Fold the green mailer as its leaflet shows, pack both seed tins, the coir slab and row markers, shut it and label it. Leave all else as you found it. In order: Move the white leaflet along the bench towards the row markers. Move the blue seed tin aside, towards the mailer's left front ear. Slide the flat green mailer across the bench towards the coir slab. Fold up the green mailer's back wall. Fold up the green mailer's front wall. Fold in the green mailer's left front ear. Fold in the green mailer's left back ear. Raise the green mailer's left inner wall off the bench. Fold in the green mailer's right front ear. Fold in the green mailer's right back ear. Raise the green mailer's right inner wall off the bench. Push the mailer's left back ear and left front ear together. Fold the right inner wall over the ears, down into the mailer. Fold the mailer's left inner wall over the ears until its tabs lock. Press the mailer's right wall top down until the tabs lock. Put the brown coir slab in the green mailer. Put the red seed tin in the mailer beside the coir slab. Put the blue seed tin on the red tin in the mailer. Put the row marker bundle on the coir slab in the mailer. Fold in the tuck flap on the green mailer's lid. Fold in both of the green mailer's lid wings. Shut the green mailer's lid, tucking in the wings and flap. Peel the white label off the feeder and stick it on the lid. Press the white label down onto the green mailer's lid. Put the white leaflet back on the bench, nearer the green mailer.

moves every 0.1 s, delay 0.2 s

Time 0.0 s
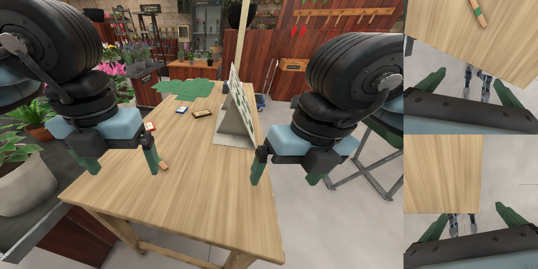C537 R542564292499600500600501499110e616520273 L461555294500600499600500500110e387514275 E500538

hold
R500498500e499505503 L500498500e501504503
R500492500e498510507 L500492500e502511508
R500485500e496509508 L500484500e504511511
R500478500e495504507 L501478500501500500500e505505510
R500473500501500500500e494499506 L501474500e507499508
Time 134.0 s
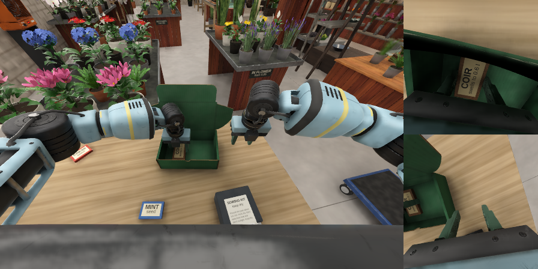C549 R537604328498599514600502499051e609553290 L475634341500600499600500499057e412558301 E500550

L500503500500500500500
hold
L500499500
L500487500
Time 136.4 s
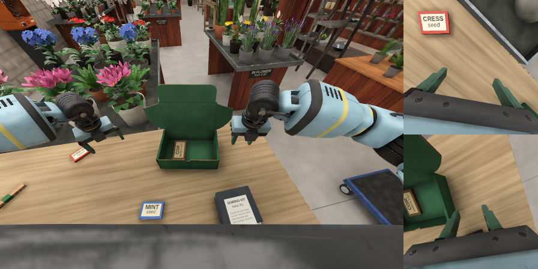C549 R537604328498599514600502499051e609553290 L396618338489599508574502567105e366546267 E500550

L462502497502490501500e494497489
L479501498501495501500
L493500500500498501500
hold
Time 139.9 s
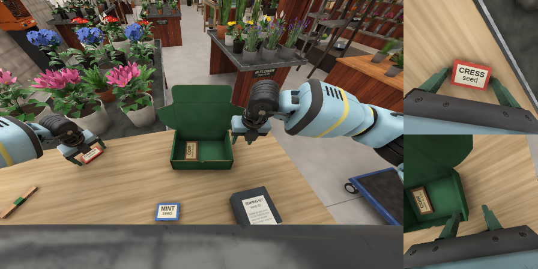C549 R537604328498599514600502499051e609553290 L373635336486599509557501582100e363551261 E500550

L500500500500500500490
L500500500500500500490
L500491500500500500490
L500476500
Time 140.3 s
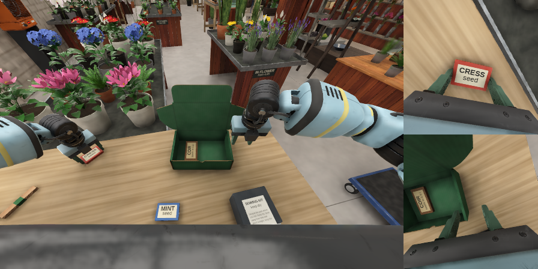C549 R537604328498599514600502499051e609553290 L373635336486599509557501582079e363551261 E500550

L500464500
L500460500
L500468500
L500485500
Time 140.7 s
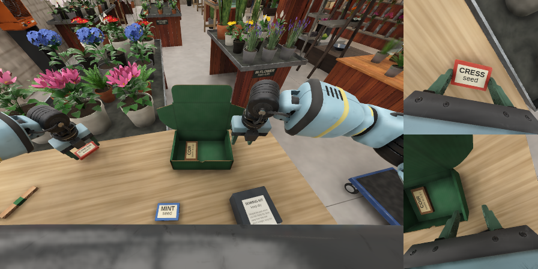C549 R537604328498599514600502499051e609553290 L373623336486599509557500582079e361548259 E500550

hold
hold
R514499492498500500500 L518496502500503500500
R529498483497500500505 L538492504500508500500e505495511
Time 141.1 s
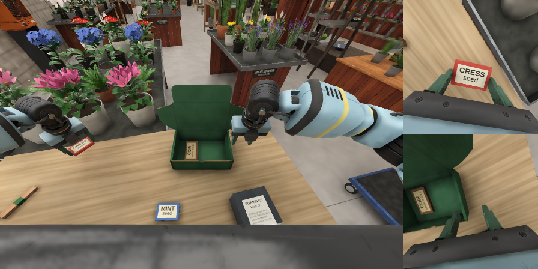C549 R537604328498599514600502498051e609553290 L373617336486599509557501582079e361546258 E500550

R540498477496500500500 L552490505500511501500e508494516
R545498474495500499506 L558490504500511500500e510497519
R546497474494499499500 L560492503500511500500e513498523
R544497475494499499500 L559493503500512500500e517498527
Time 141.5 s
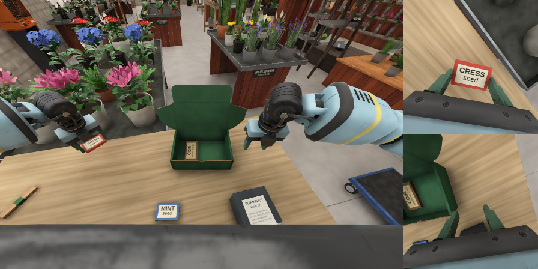C549 R550603320499600509600502498059e618552283 L390614337487598511567501575079e363545262 E500550

R538497479495500499500 L560493503500513500500
R528499484496500499500 L560494502500512499500
R515500491 L560496502500512499500
L559497502499512500500
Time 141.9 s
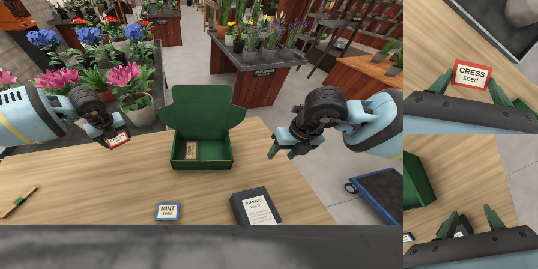C549 R568602310500600501600500499059e631549268 L417611338489598513579501561079e370544274 E500550

R500499500 L559498501500512500500e533498531
L560498501500512500500e535497529
R500500500 L561497500500512500500e538499528
L561498499500512499500e540501526
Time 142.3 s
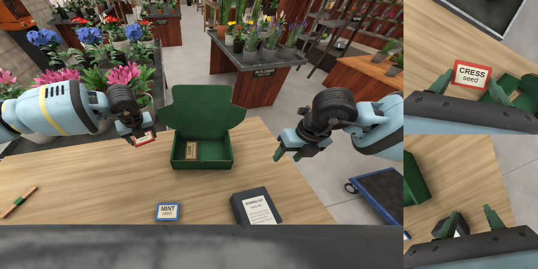C549 R571601308500600500600500499059e634549264 L444609338491599515589501546079e383544287 E500550

L560499499500512499500e542501523
L560498499500512500500
L560499499500512500500
L560501498501512500500
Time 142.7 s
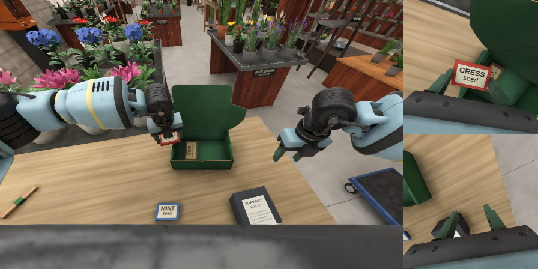C549 R571602309500600500600500499059e634549264 L471609338494599516596501528079e401544298 E500550

L560499498501512499500
L558499498500512499500
L549499498500510500500
L538499498501507500500
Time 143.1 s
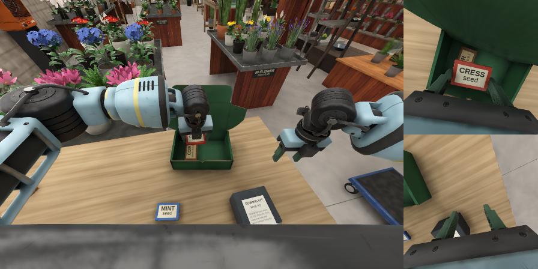C549 R571602309500600500600500499059e634549264 L498609337498599516599501510079e423545305 E500550

L520499499501504499500
L506500500
hold
hold
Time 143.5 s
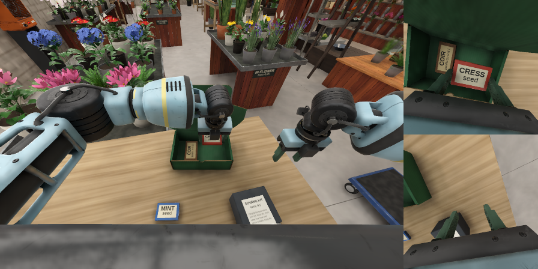C549 R571602309500600500600500499059e633549264 L511608336499599517600500501079e437546306 E500550

hold
hold
R501500500
hold
hold
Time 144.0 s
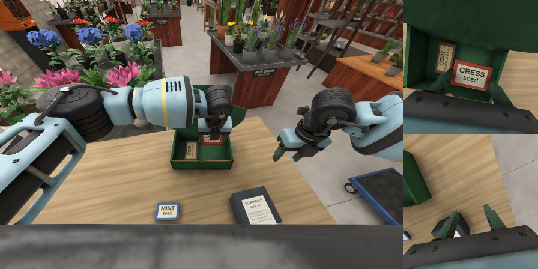C549 R571602309500600500600500499059e634549264 L511609336500599517600500501079e437546306 E500550

hold
L500512506
L501526511
L501539508499501500500
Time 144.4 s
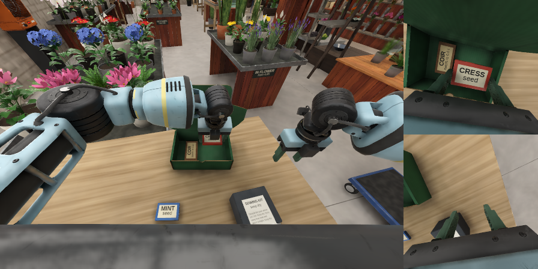C549 R571602309500600500600500499059e634549264 L511609336500599517600500501079e437546306 E500550

L500543503
L500538500
L500528500
L500519500
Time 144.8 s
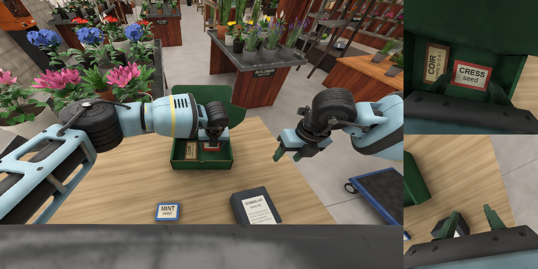C549 R571602309500600500600500499059e634549264 L511626339500599516600500500079e440554305 E500550

L500514499
L500507500
hold
hold
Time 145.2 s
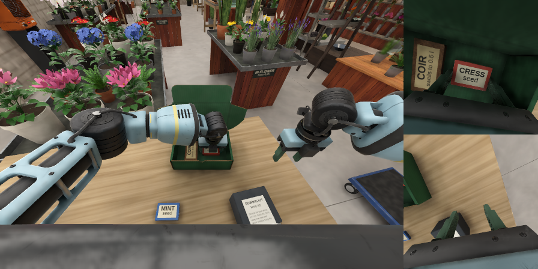C549 R571602309500600500600500499059e634549264 L511634339500599516600500500079e441560304 E500550

hold
R483503495501493501503 L500500500500500500510
R465506489501485502506 L500497500
R453509486502479502500 L500486500
R448510484502476502500 L500472500
